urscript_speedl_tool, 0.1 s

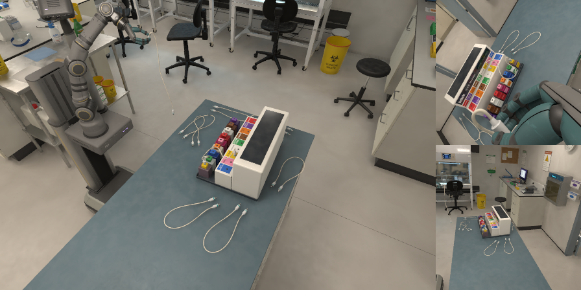R -348 569 1284, 92 29 25, 2 62 -79, 9, tips 12 29 104, 20 51 104, 5 50 105. Base. Camera 1977, -1 72 69, 100 1 0

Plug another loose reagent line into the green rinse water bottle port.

speedl(in_tool([0.008, 0.011, 0.002, 0.00, 0.00, 0.00]), a=5)
rq_move(255)
set_thumb([0.000, 0.000, 0.000])
set_index([0.000, 0.000, 0.000])
set_middle([0.000, 0.000, 0.000])
set_base([0.008, -0.005, 0.00])
